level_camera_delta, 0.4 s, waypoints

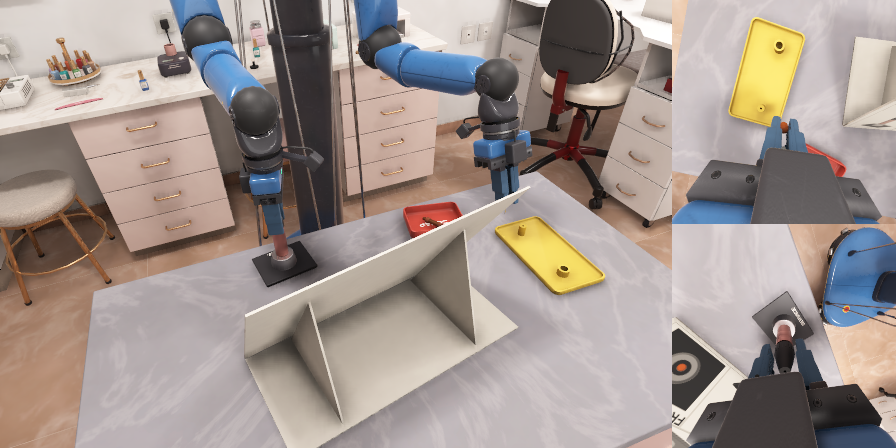R -151 516 665, 0 100 0, -7 0 100, 34. L 295 527 711, 15 94 -31, -91 0 -41, 11. Base. Camera 630, -4 62 78, 100 7 0

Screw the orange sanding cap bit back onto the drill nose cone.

R500500501500392500500 L401466491492548499489 B500500500
